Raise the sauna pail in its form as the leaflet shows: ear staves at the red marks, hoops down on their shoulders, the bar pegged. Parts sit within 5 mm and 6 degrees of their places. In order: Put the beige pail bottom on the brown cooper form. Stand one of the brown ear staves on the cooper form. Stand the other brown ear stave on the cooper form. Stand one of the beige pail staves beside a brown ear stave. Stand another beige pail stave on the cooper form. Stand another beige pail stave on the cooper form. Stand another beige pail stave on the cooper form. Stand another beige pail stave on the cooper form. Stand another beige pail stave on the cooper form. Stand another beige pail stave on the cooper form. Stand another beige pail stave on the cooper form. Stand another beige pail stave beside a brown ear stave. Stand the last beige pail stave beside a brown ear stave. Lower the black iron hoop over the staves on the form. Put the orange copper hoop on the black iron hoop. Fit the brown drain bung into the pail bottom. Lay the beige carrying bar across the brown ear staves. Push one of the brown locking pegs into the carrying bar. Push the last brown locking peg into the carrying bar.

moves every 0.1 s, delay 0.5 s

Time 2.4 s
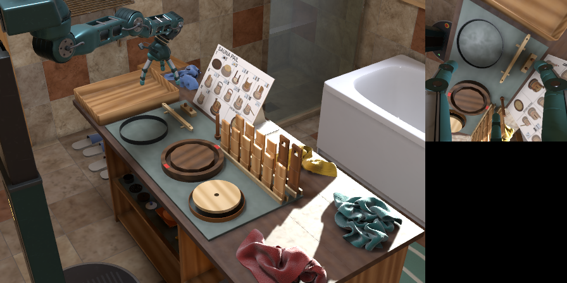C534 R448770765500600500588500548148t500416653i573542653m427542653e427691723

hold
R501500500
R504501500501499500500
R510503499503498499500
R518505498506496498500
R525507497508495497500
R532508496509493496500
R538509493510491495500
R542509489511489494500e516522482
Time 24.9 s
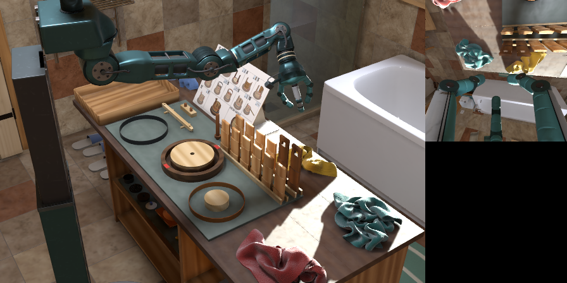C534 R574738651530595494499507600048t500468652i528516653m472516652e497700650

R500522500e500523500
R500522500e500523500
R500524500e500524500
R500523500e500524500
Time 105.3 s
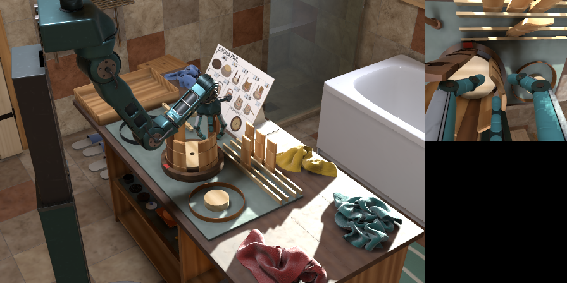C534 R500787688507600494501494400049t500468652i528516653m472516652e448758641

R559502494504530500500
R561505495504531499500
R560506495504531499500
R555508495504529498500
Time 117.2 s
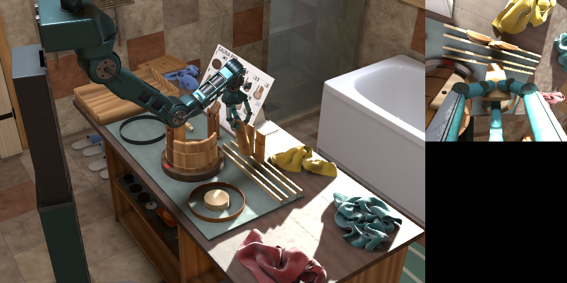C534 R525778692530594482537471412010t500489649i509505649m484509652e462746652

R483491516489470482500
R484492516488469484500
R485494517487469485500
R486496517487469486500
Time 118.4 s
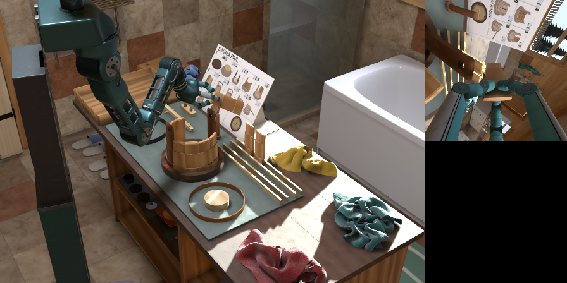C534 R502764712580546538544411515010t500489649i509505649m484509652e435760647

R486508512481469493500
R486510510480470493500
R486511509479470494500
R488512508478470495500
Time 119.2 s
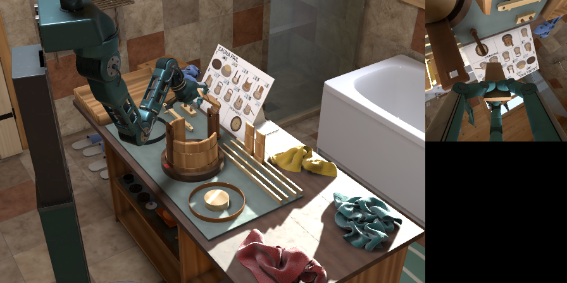C534 R488770724540560569480432571010t500489649i509505649m484509652e435759650

R493514500474475499500
R494513500474476500500
R496512499476478500500
R497510499481482501500
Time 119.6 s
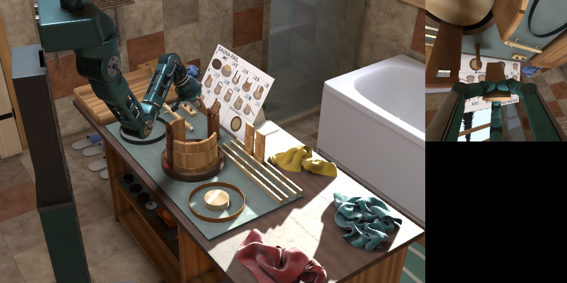C534 R483776726517580557446460574010t500489649i509505649m484509652e437755657

R498507499486487501500
R499503499492492500500
R500502499496496500500
hold
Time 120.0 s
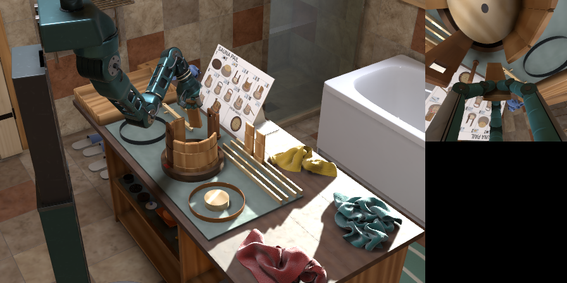C534 R480782726503596527421486559010t500489649i509505649m484509652e439749666

hold
hold
R501503495502499502500
R502505490503497505500
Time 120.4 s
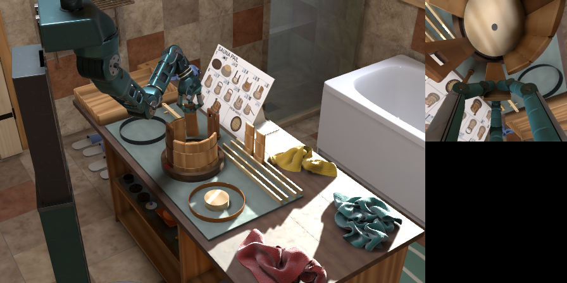C534 R479785725499600509412495547010t500489649i509505649m484509652e439746670

R502507489
R502508491
R500509495
R500508498
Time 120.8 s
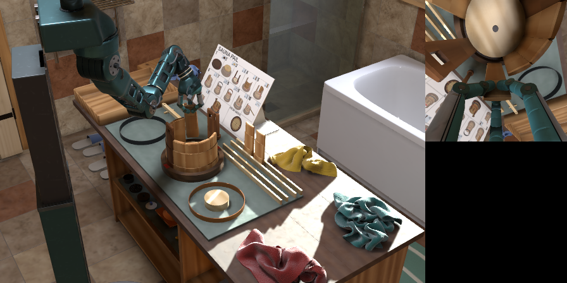C534 R479785725499600509411495546010t500489649i509505649m484509652e440747669

R500508499
R500509499
R500512499
R500513499
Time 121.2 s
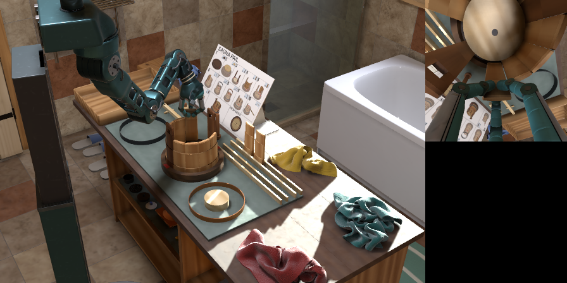C534 R480789721495599511411490544010t500489649i509505649m484509652e440750665

R500510499
R500506499
hold
hold
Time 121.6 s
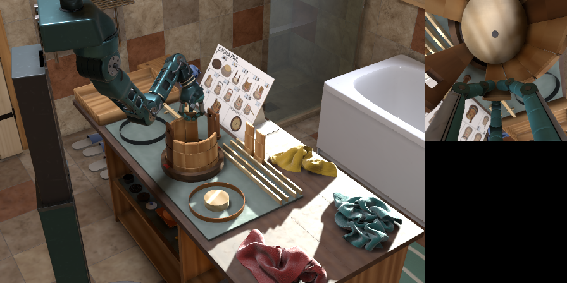C534 R480792720495599511411490544010t500489649i509505649m484509652e440750664

Rt500503499m512493493
R500501500t500497501i500500499m507496496
Rt500487503i511506502m496502499
R500500500t500480503i518510503m489506501
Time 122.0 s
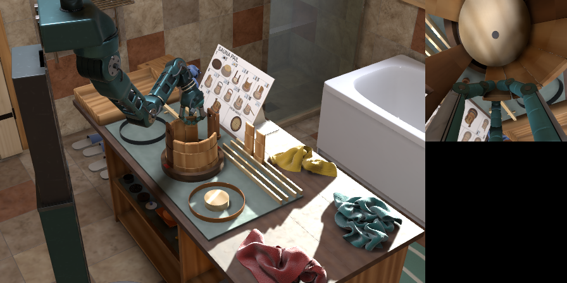C534 R480796720495599511411490544010t500489649i509505649m484509652e439751663

R500491500t500481502i519511503m488507501
R500480500t500490501i512507502
R499471498500500499500i505503500
R498468495501501497500i501500500m499501500
R501467488503503492500
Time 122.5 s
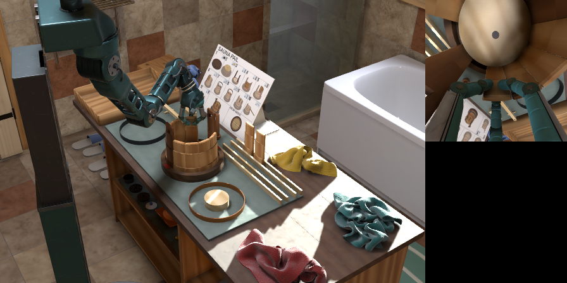C534 R480796720495599511411490544027t500477652i517510651m481511651e439751663

R505469482504504488500
R514471479504506487500
R525472481503509488500
R538476483503513491500
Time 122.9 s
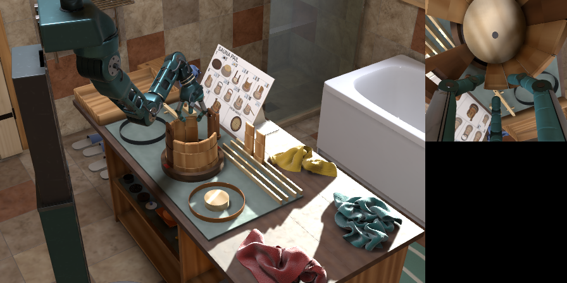C534 R480786719497599512411492544049t500467653i528516652m472516652e439750664

R548481486503516494500
R555488488502519497500
R558492490502521500500
R560496489503523502500
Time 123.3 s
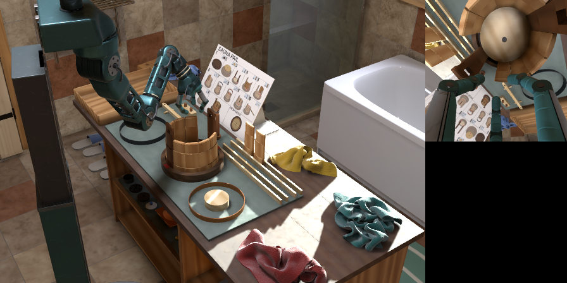C534 R486773711515597517415504552049t500467653i528516652m472516652e438753661

R560500488504525504500
R559502486504527505500
R556501485505528506500
R548500484505527506500
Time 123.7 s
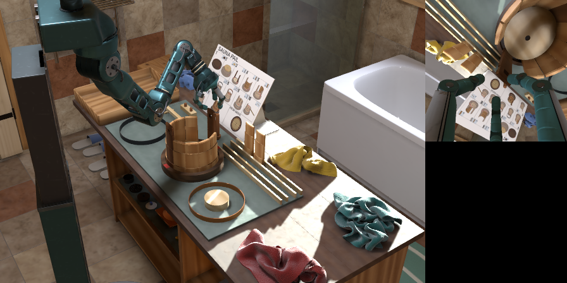C534 R508767706524596515432506573049t500467653i528516652m472516652e450746664

R539498484505525505500
R526498486504520504500
R516498490503513502500
R507499495502506501500
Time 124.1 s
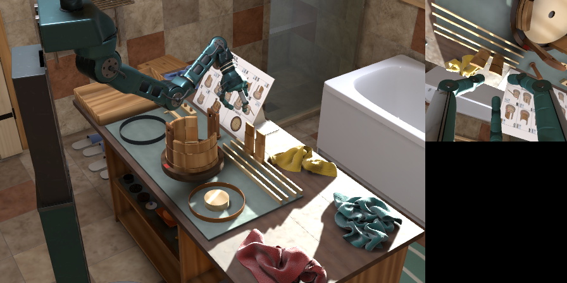C534 R533767701522597512464497593049t500467653i528516652m472516652e468731668

hold
hold
hold
hold
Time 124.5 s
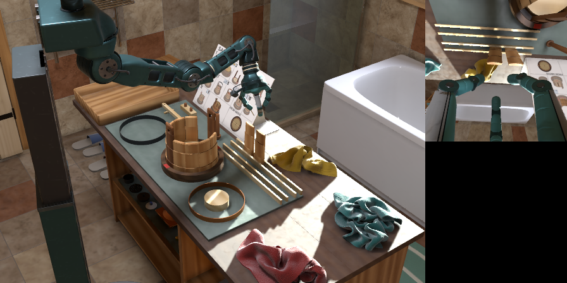C534 R546766696519597511493490599049t500467653i528516652m472516652e481715667

hold
R500502500
R500508500e500507500
R500516500e500516500
